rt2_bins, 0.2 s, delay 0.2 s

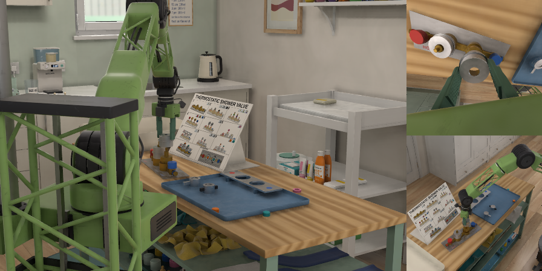R 1000 266 138, 0 0 -100, -28 -96 0, 55. Base. Camera -1147 -697 628, 92 34 -20, 35 -94 0

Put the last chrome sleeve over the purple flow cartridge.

0 128 128 125 128 128 128 142 128 128 128
